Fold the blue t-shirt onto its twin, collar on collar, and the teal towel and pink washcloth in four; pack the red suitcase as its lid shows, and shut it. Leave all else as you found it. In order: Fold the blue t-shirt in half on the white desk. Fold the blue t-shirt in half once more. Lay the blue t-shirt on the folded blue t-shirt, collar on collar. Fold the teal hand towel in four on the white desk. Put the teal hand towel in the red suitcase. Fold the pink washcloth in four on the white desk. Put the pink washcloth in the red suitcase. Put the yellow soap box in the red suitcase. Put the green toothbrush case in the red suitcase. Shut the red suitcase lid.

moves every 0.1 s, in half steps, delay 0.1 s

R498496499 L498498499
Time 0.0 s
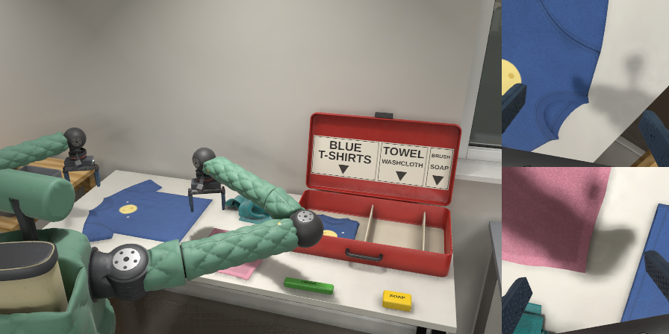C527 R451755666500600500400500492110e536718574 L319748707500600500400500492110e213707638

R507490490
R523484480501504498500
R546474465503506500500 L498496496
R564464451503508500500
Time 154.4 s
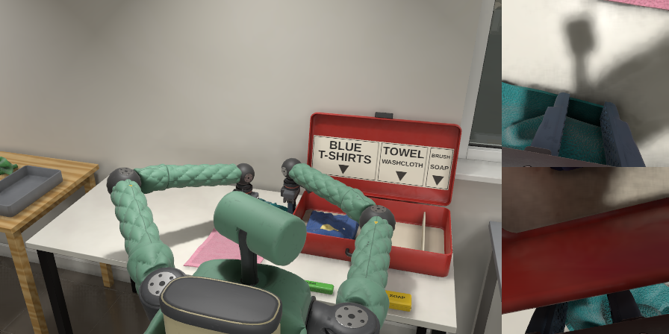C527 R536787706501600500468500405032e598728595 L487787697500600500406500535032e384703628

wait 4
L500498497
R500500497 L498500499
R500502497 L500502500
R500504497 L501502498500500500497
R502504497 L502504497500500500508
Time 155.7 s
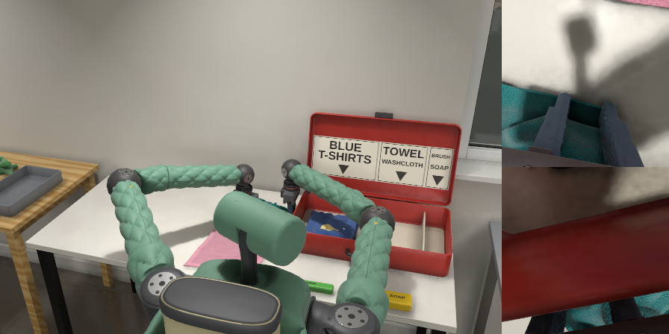C527 R536788706500600500468500405032e598729595 L486788697500600500406500535030e384704628

hold
hold
hold
R502504497500500500494 L501504498499500502494
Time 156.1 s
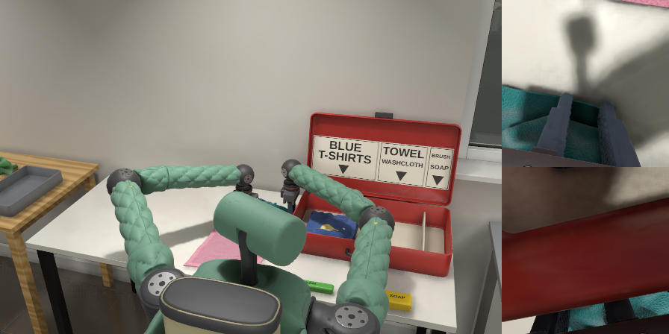C527 R536788706500600500468500405026e598729595 L486788697500600500406500535026e384704628

hold
R502502497
L500504497
R501504498500500500493 L500502497500500500494
hold
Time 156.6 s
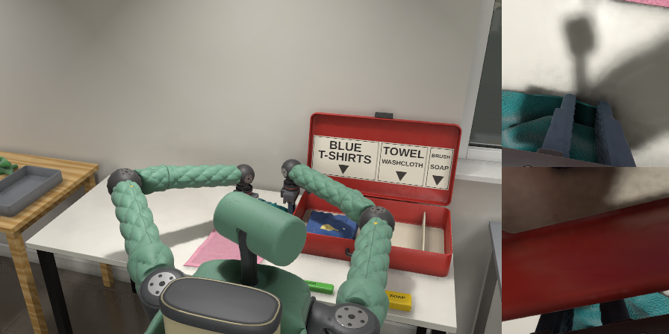C527 R536788706500600500469500405014e598729595 L486788697500600500406500535015e384704628

L500504497500500500497
hold
R502502497500500500493 L500502497500500500494
R502502497500500500493 L500502497500500500494
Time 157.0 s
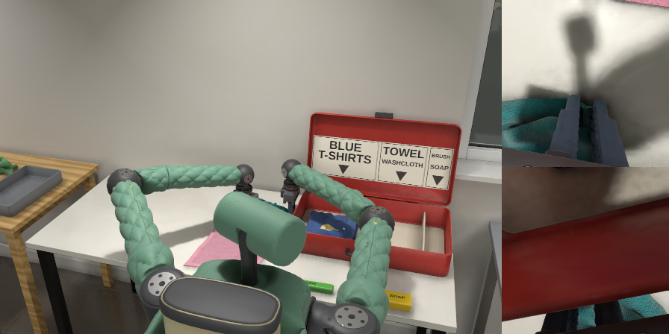C527 R536788706500600500469500405006e598729595 L487788697500600500406500535006e384704628

R502504497 L500504497
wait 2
R502502497500500500490
hold
R502504497
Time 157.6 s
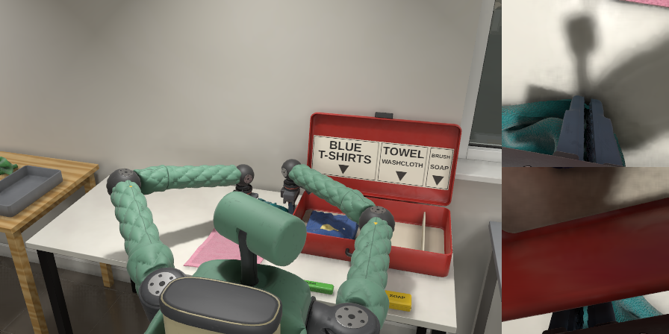C527 R536788706500600500469500405005e598729595 L487788697501600500406501535005e383704628

hold
L500502497
hold
L500504497
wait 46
R501490496 L500494497
R499478494 L498480499
R496458492 L497460500499498502500
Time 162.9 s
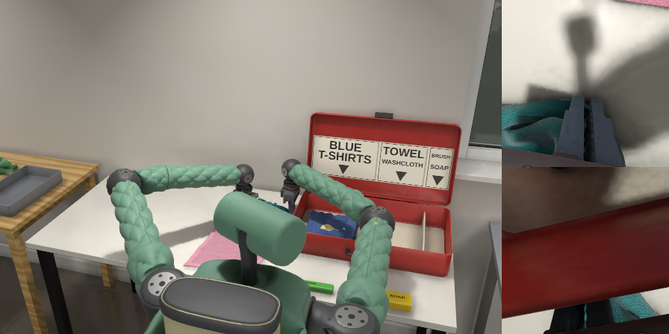C527 R536787706500600500469500405004e598728595 L486787698500600500406500535005e383704628

R493442490 L497442500
R493434490 L497434500e513482502
R493438490 L496438502e513482502
R491440488 L494440505500502503500e512484501
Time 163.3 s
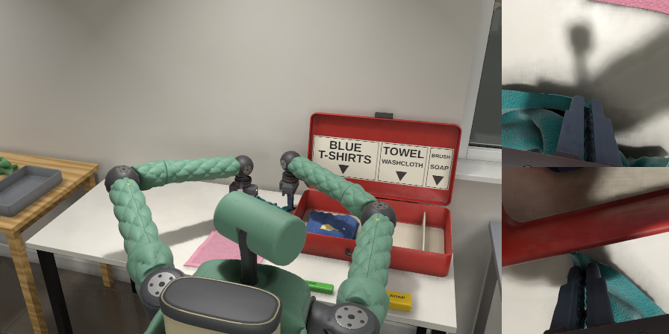C527 R535775705501600500469500405004e599723595 L485775698500600500406500534005e383699626

R488440486500500503500 L491440506e509490502
R488442483 L489442504500506500500e507490500
R488438483 L486438505500508500500
R488440483e481476506 L484438505500510500500
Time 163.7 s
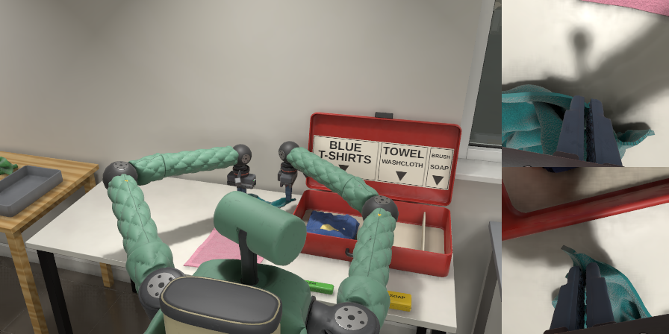C527 R532763702499600500469500405004e600717594 L483764700499600500407500538005e381695625

R488442483 L482442507500508500500
R486442482 L482442507500508500500
R486444482 L484444505500508500500
R488442483 L485442506500508500500
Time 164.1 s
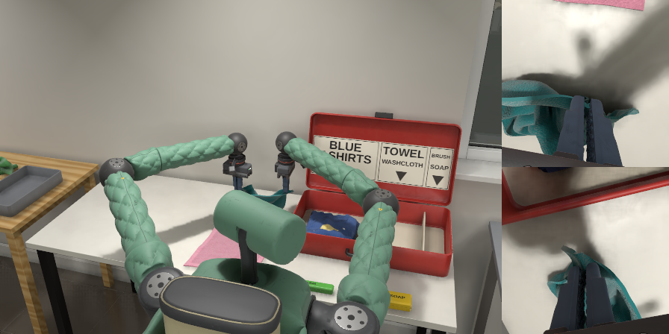C527 R529752699499600500469500405004e600711594 L479752702500600500410500543005e380691623

R488440483 L485440506500508500500
R486442482e476476505 L485440506502508501500e513486500
R486442479e475474504 L484440505502508501500e513486502
R487440480 L484440505500508500500e513488502
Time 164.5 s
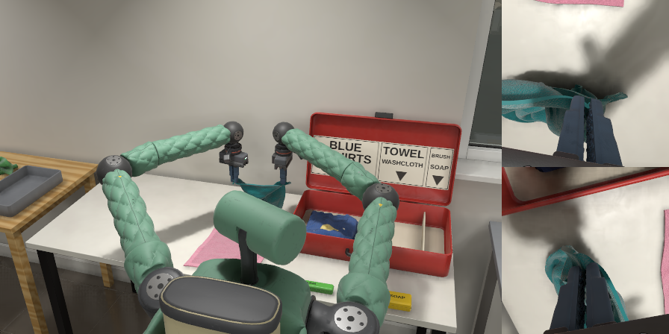C527 R526740696500600500468500405004e599704593 L476741704499600500412499548005e379688621

R486442482 L482440507500508500500e515488504
R486442482 L484442508500508500500
R488444483 L485444506500508500500
R491452486 L486450505
